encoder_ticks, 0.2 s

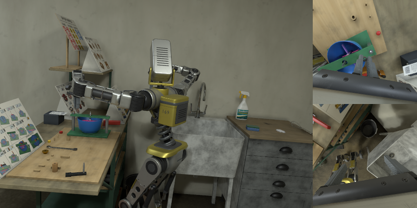R joints 3 115 22 116 -57 99 -147, 308 -349 298, 0 0 -100, 0 -100 0, 110. L joints 100 35 -90 72 -84 98 126, 538 221 197, 0 0 -100, 100 -3 0, 12. Torso joints 414. Base. Camera -757 1244 580, 54 -82 -20, -82 -56 9
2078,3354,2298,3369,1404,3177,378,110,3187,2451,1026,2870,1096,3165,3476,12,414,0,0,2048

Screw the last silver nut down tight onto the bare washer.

2078,3354,2298,3370,1405,3177,378,110,3175,2419,1018,2817,1089,3151,3600,0,414,0,0,2048
